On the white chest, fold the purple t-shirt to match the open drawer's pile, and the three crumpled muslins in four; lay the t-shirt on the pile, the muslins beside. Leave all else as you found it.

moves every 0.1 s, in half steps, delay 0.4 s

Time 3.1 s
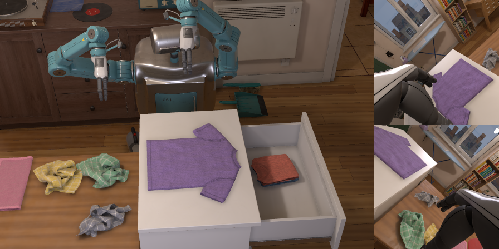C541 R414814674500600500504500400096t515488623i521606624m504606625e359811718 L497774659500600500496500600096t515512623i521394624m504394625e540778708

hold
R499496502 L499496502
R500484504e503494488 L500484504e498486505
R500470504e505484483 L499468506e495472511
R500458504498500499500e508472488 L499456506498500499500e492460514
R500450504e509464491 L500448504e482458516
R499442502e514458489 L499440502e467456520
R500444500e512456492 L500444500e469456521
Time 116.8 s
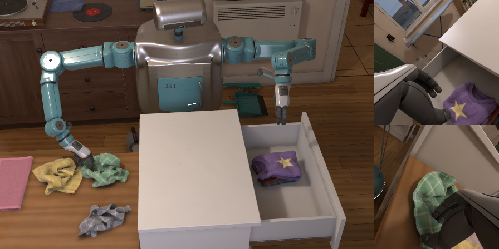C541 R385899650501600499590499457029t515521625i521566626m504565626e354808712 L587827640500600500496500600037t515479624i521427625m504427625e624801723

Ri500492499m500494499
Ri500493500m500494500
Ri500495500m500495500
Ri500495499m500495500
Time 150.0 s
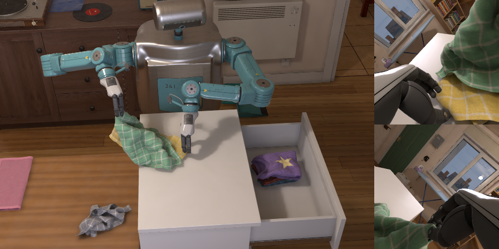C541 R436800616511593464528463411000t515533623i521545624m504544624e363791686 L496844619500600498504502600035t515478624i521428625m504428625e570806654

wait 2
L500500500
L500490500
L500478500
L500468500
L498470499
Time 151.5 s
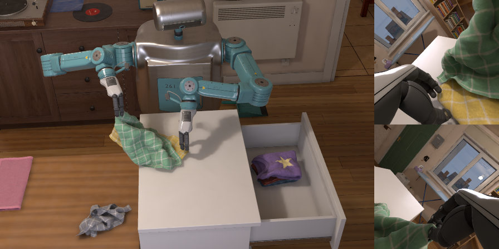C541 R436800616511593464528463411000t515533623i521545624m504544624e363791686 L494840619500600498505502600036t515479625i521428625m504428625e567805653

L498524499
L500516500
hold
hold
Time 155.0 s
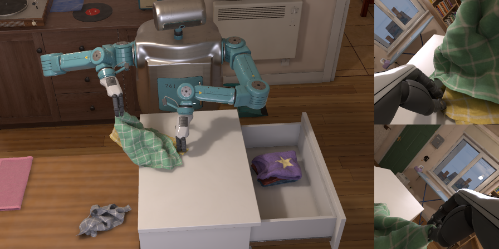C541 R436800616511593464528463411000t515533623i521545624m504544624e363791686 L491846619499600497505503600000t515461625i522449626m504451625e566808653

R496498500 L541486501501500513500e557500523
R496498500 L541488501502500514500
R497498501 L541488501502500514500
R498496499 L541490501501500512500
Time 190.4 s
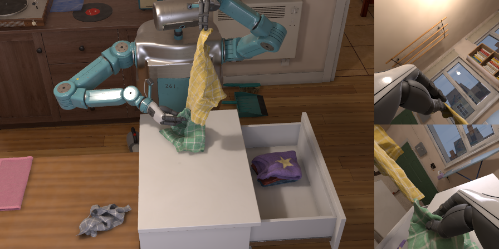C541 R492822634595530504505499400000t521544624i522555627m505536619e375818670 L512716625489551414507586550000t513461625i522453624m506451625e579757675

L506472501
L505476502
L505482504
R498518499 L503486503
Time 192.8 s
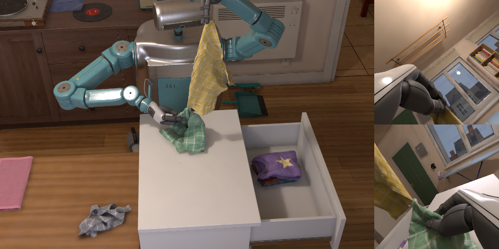C541 R492821634595530504505499400000t523545623i523557627m505536619e375818670 L514709624489551415507586551000t512465626i520461621m507452625e577753677

Lt509463480
hold
Lt506490497i500496501m500502499
hold
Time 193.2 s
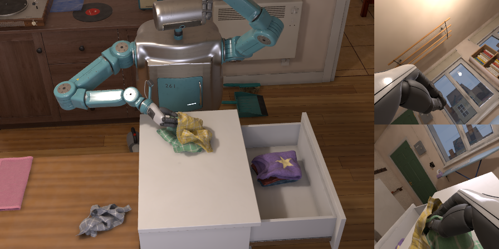C541 R492824634595531504505500400000t522545623i522557627m505536619e375819671 L515704624489550414506587550000t510458624i520460622m505451625e576752678

L498504499t506487495i500499500m501503498
Lt506482493i500505498m501505497
Lt505483493i500505498
Lt505487495i500502499m500504498
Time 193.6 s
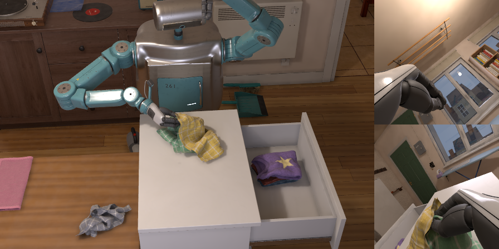C541 R492824634595531504505500400000t522545623i522557627m505536619e375819670 L515705624489550414507587550000t510458624i520456623m504450625e576752678

Lt504495498i500496501m500501500
Lt503497499i501495502
Lm500501500
hold
hold
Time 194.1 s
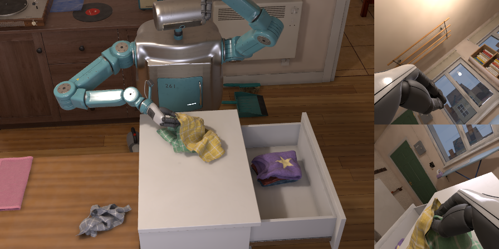C541 R492824634595531504505500400000t522545623i522557627m505536619e375819670 L514705624489550414507587550000t511457624i521456623m504449625e576752678

R497496501499502502500 L504514500504500500500t502498499i501498500m500499500
R494494499498502504500 L509530500509500500500t502509501i501489502m499490501
R487488499499502506500 L513548499514500498500t501520501i502478502m500484501
R484486497500502509500 L517560501517500497500t501523500i499477500m500483500
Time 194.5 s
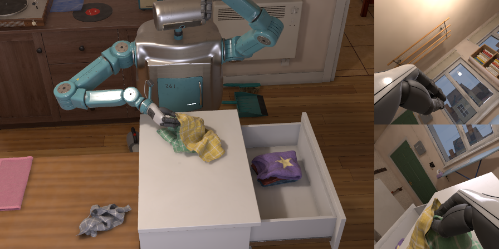C541 R492824634595531504505500400000t522545623i522557627m505536619e375819670 L514705624489550414507587550000t512458624i522451625m504448625e576752677

R484482497499502508500 L519566502519500497500m500485499
R484482497499502508500e489464506 L520568500521500498500m500491499e529522500
R482482496498502510500 L520568500521500498500
R480482496500502511500 L520568500521500496500t501500500i499500500
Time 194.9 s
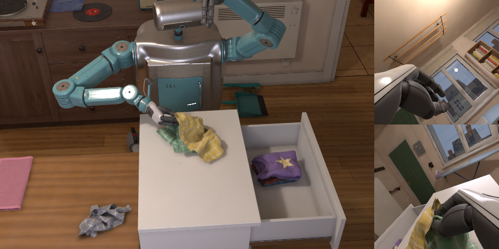C541 R490822633594534503503500400000t522545623i522557627m505536619e374817671 L516713624490556418508583556018t514470625i524436627m504437626e578754677

R481482494500502511500 L520568500521500496500
R482480492498502510500 L520568500521500498500
R481480494499502508500 L522566501521500498500
R481480494499502508500 L523566502521500498500
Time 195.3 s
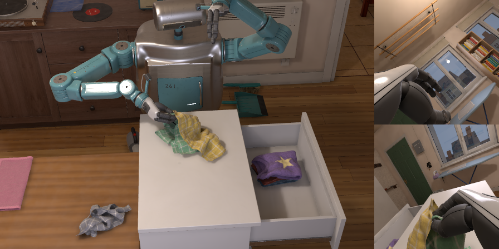C541 R487819633592540501502499400000t522545623i522557627m505536619e372810672 L520726624490566425509575565041t514481624i522425625m504426625e584759676

R479478493498502510500 L522566501520502500500
R479478493499502513500 L522568501520502504500e532532506
R479478493498504514500 L523568502520502509500
R479476493495504515500 L526566505520504513500
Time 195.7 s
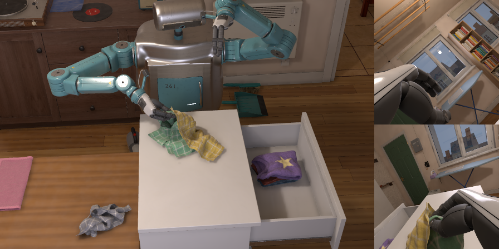C541 R482815631589547499500498400000t522545623i522557627m505536619e370804674 L525742625492577437510563577040t515481624i521425626m504425625e589765675

R480476491495504515500 L526566505519504517500
R481476489495504515500 L527568503519504517500
R479474488495504515500 L526568505519504517500
R477474488495504515500 L525566507519504517500
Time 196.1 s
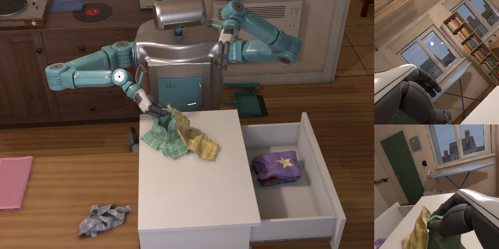C541 R477810630584555496498496400000t522545623i522557627m505536619e368799676 L530757626487585449509552585040t515481624i521425626m504425625e596772676

R478472486497504516500 L527566508519504517500
R480472487496504518500 L527568508520504518500
R478472486495506517500 L527568508520504518500
R478474486495506515500 L527564508519504517500e535538549
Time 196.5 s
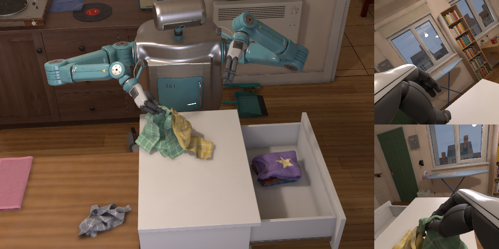C541 R473806627577563492496492400000t522545623i522557627m505536619e368794677 L535771627475589461506542591040t515481624i521425626m504425625e604783679

R482478487497504512500e503478503 L523552508514504513500e528526545
R487484490498502510500 L517540505511504509500
R494490495 L508520501506502505500
hold
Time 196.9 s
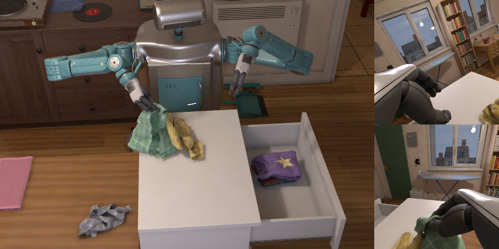C541 R468801624569571488494489401000t522545623i522557627m505536619e369790677 L539784629464589473504531595040t515481624i521425626m504425625e612794686

L500500500
hold
hold
hold
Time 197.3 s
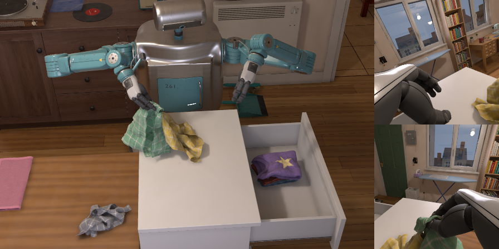C541 R465797622564576486493487401000t522545623i522557627m505536619e370786677 L543792631457588481504523597040t515481624i521425626m504425625e617798694

hold
L501498498
hold
hold
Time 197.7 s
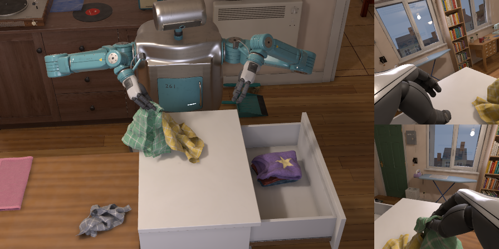C541 R465797622564576486493487401000t522545623i522557627m505536619e370786677 L543792631457588481504523597040t515481624i521425626m504425625e617798694

hold
L485504500501500507500
L469506497502500514500
L449510492505500522500
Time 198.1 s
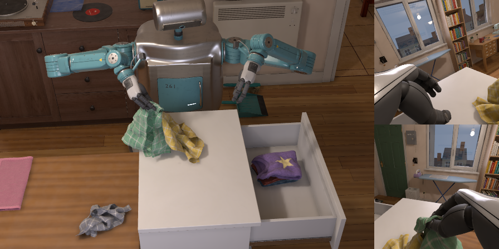C541 R465797622564575486493487401000t522545623i522557627m505536619e370786677 L543792631457588481504523597040t515481624i521425626m504425625e617798693

L434512490507500527500
L427516492510502531500
L427514492510502533500
L427514492508500532500
